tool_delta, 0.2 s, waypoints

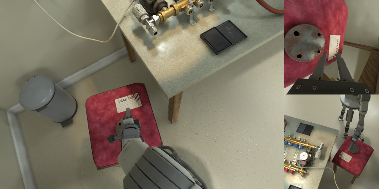R -159 806 245, -18 71 68, -18 -71 68, 32. Camera 1383, -11 92 39, 99 12 0

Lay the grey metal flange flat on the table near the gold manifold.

R505505503
